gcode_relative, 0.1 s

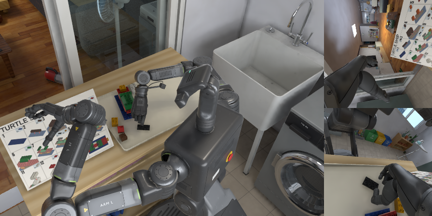R 393 -121 49, 1 0 -100, -55 84 0, 18, tips 17 23 106, 17 68 107, 7 44 74, -10 41 66, -21 39 59. L 425 371 412, 37 69 -63, -92 36 -15, 96, tips 15 12 123, 21 -106 124, 4 -106 125, -13 -107 122, -28 -104 102. Base. Camera -268 670 1201, 40 -57 -72, -80 -60 4

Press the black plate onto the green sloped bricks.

T1 G91 G1 X-0.9 Y0.0 Z-3.5 A0.0 B0.0 C0.2 S19.9
T1 M100 (thumb) 0.2 2.9 -0.1
T1 M100 (index) 0.0 1.4 1.0
T1 M100 (ring) 0.0 -1.1 0.0
